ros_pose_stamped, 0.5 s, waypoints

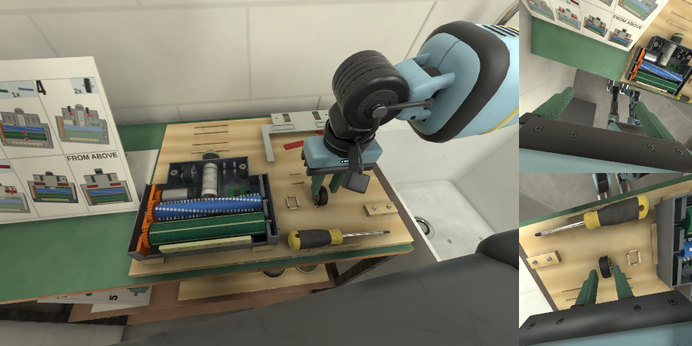R 397 -193 71, -1 -1 -100, 10 100 -1, 28. L 358 278 311, 0 0 -100, 0 -100 0, 110. Base. Head -12 52. Camera 199 -16 412, 60 -13 -79, -21 -98 0
right_pose: {position: {x: 0.3967, y: -0.1925, z: 0.0709}, orientation: {x: -0.050, y: -0.999, z: 0.003, w: 0.003}}
right_gripper: {position: 0.0278}
left_pose: {position: {x: 0.3575, y: 0.2782, z: 0.3108}, orientation: {x: 1.000, y: 0.000, z: 0.000, w: 0.000}}
left_gripper: {position: 0.1100}
base: {forward: 0.0000, left: 0.0000, turn_left: 0.000}
head: {pan: -0.210, tilt: 0.907}

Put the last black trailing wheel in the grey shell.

right_pose: {position: {x: 0.3971, y: -0.1926, z: 0.0609}, orientation: {x: -0.049, y: -0.999, z: 0.003, w: 0.002}}
left_pose: {position: {x: 0.3574, y: 0.2784, z: 0.3107}, orientation: {x: 1.000, y: 0.000, z: 0.000, w: 0.000}}
base: {forward: -0.0001, left: -0.0001, turn_left: 0.000}
